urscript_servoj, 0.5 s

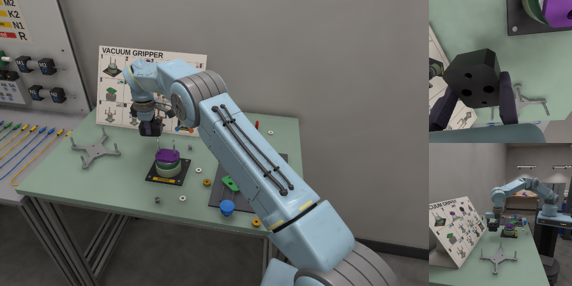R joints 26 64 -1 46 -23 83 -75, 686 -313 98, 0 0 -100, -41 91 0, 56. Torso joints 562. Base. Camera 149 261 651, 35 -70 -62, -89 -46 2
servoj([0.4560, 1.1210, -0.0234, 0.8006, -0.3937, 1.4467, -1.3158])
rq_move(58)
set_torso([0.562])
set_base([0.000, 0.000, 0.0000])

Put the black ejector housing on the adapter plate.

servoj([0.4353, 0.8189, -0.0314, 1.2141, -0.3396, 1.3062, -1.1866])
rq_move(91)
